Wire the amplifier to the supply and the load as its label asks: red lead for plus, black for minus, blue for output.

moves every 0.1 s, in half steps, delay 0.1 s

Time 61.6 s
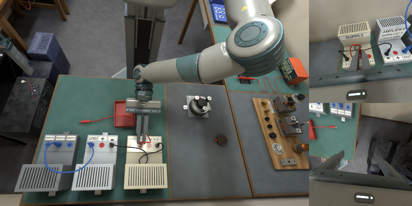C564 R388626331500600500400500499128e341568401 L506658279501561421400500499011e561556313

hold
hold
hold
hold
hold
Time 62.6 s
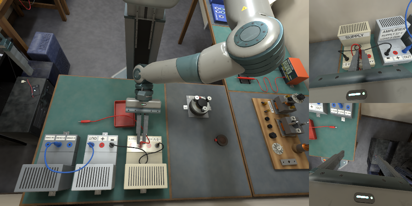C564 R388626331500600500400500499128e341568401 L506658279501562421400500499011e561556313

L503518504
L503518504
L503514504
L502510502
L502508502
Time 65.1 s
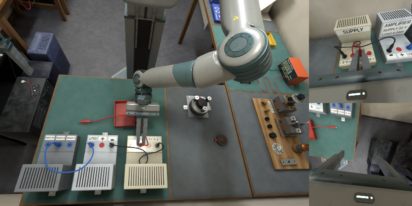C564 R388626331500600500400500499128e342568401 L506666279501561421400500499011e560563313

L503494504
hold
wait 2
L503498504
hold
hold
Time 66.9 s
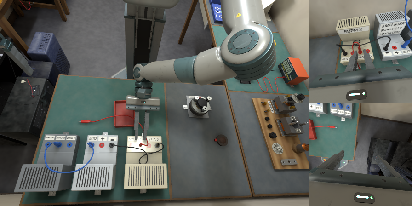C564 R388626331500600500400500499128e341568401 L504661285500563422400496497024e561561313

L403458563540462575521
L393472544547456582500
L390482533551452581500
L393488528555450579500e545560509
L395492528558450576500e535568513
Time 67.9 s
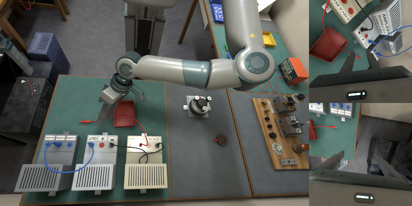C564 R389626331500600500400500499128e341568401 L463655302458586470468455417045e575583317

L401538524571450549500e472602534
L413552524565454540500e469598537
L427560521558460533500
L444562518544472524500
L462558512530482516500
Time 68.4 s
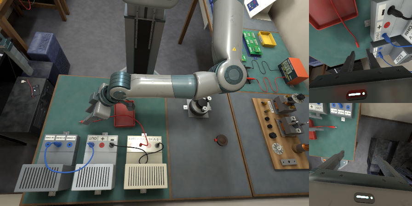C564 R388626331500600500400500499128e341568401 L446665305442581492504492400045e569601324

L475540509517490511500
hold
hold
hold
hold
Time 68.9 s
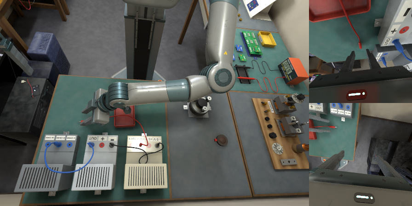C564 R388626331500600500400500499128e341568401 L443670306438579495508500400045e567606327

L500520500500500500483
L498538498500498500500
L498548498
L498544498
L500530500
L502520502
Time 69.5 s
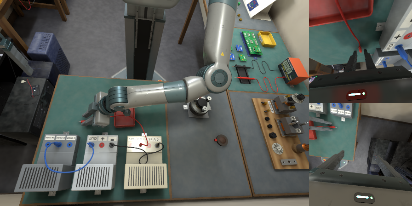C564 R388626331500600500400500499128e341568401 L442677306439579495509500400028e565609328

hold
hold
L500500502
L500500502500500500473
hold
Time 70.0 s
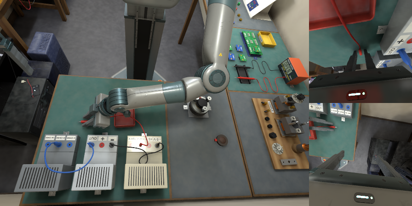C564 R389626331500600500400500499128e341568401 L442679306438579494509500400028e565610329

hold
hold
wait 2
L502474502495504497500
L504448501486508493500
L508420500466520483500
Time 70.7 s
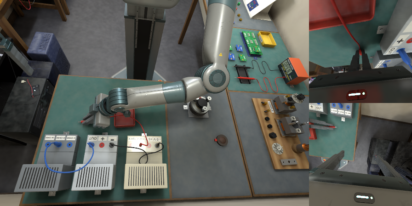C564 R388626331500600500400500499128e341568401 L442678306439579494508499400011e565610329

L514408499447532472500
L520406498431544463500
L526410497426550456500e459380449
L536420495424554450500
L544428493428554445500
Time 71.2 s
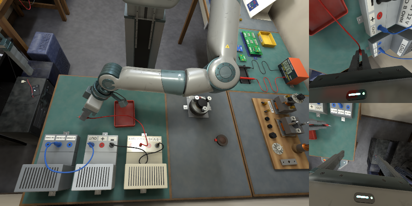C564 R388626331500600500400500499128e341568401 L446660305454585473476459412011e561590319

L555442489431554441500
L562456483434554436500
L563472471435552432500
L559482457438552427500
L551490442442550424500
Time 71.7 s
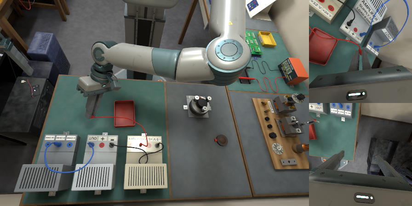C564 R389626331500600500400500499128e341568401 L456652301475581447429448452011e550568315

L543494432447548421500
L538498425451544422500e412456518
L535502421456540423500e434500518
L531510424464532432500e456530515
L527520433472526442500e478550511
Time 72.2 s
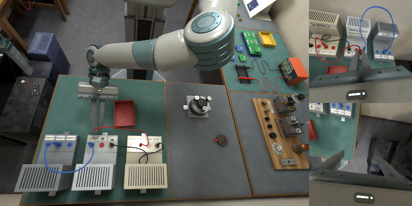C564 R388626331500600500400500499128e342567401 L463652288494570428403480488011e537559317

L520528447480516463500e492562510
L513534465490510480500e502558508
L510528482e503542505
hold
L504506499
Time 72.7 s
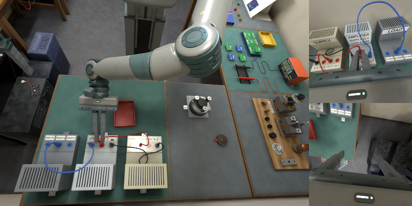C564 R389626331500600500400500499128e342567401 L466658279501562422400500499011e535569318

hold
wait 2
L502504502
L500512502
L500516502
L500516502
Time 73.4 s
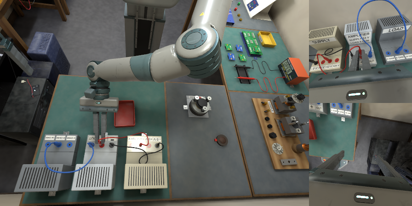C564 R388626331500600500400500499128e342568401 L466659279501562422400500499011e535570319

L502512502
L502510502
L502508502
L500510502
L501510504
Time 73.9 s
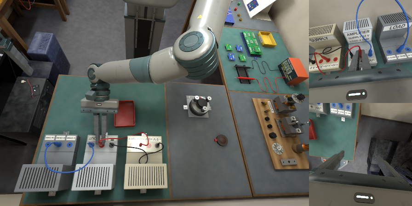C564 R388626331500600500400500499128e342568401 L466662278501562422400500499011e535572319

L501510504
hold
hold
hold
hold
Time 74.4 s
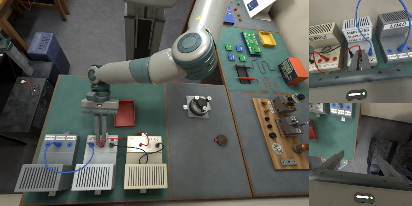C564 R388626331500600500400500499128e342568401 L466664279501562421400500499011e534574320

L502510502
L502520502
L502528502
L502532502
L500528502
hold
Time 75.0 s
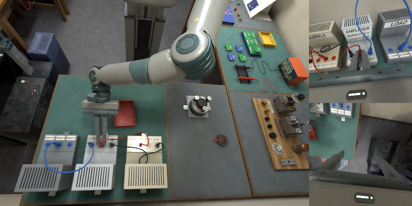C564 R389626331500600500400500499128e342568401 L466666279501561421400500499011e534576320

L503516504
L503508504
L503504504
L503502504
hold
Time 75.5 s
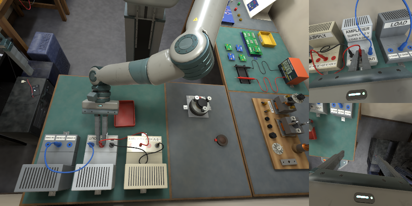C564 R388626331500600500400500499128e342568401 L466666278501560420400500499011e533576320

hold
hold
hold
L503498504
L503496504
L503494504
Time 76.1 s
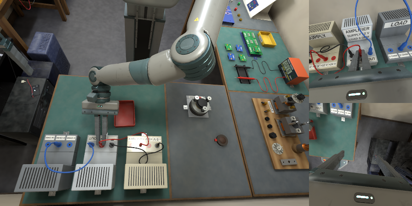C564 R388626331500600500400500499128e342568401 L466666278501561421400500499011e534575320

hold
hold
L503494504500498500513
hold
hold
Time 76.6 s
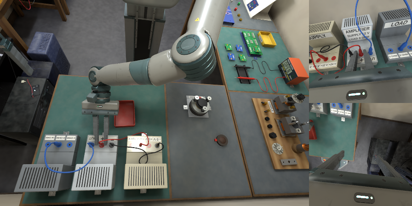C564 R388626331500600500400500499128e341568401 L466666278501562422400500499024e534575320

L500498502
L501498504
L501486522
L501468543
L501434563506502501500
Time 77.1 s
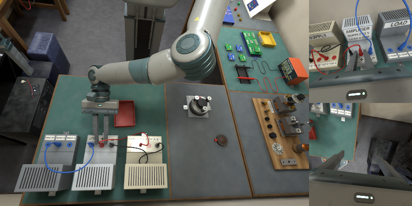C564 R388626331500600500400500499128e342568401 L466665280502562422400500498024e534574320

L502402569515500501500
L502378561522500499500
L503368544527500501537
L502376530526500499500
L503390524524500499500
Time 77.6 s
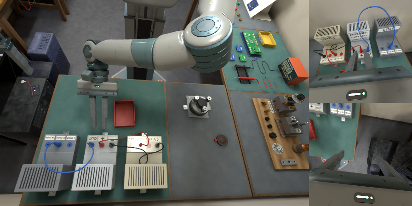C564 R388626331500600500400500499128e342568401 L466643291501572430400500499053e539557316

L503414524518500500500
L501436526513500502500
L502460520508500500500
hold
hold
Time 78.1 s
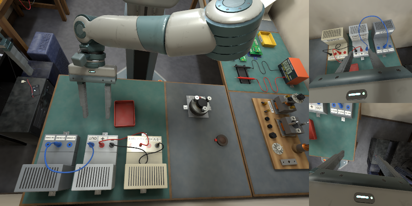C564 R388626331500600500400500499128e342568401 L466631295501578437400500499061e542548315

hold
hold
hold
hold
hold
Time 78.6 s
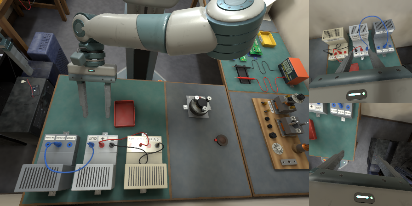C564 R388626331500600500400500499128e342568401 L466631295501578438400500499061e542548315

hold
hold
hold
hold
hold
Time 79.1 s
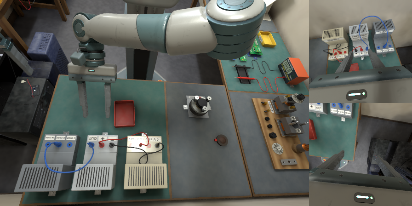C564 R388626331500600500400500499128e342568401 L466631295501578438400500499061e542548315

done
